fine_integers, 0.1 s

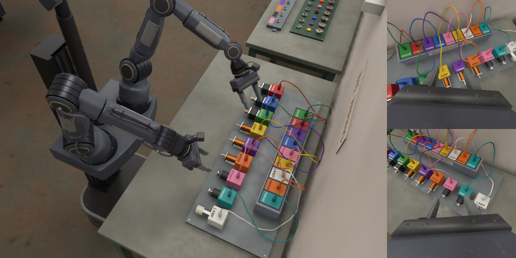R 528 -79 225, 53 36 -77, 57 -83 0, 60. L 585 249 235, 58 -28 -76, -43 -90 0, 60. Base. Camera 762 -675 1262, -26 54 -80, 90 43 0
52836,-7936,22484,-26502,-8195,-9650,6030,58512,24912,23526,27472,-6197,10059,5960,0,0,0

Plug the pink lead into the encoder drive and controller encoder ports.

52217,-8967,23194,-26513,-8199,-9643,6030,54439,25999,23593,27476,-6215,9995,5960,-7,4,0
